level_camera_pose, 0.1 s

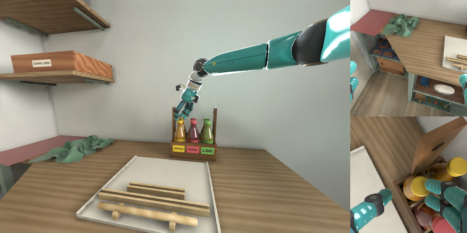R 24 93 559, -35 88 31, 59 -6 81, 41, tips 0 -30 146, 12 29 147, -12 29 147. L -423 -72 -36, -9 56 82, 100 3 9, 126, tips 0 75 145, 12 -74 147, -12 -74 147. Base. Head -39 9. Camera 301, 0 16 99, 100 0 0
R506523390465588531559494581041t500500500i500500500m500500500 L394482241491556582600503509126t500500500i500500500m500500500 B500500500 E500500

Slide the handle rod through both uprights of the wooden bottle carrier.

R503524379468591527550492586042m500501500 E501500
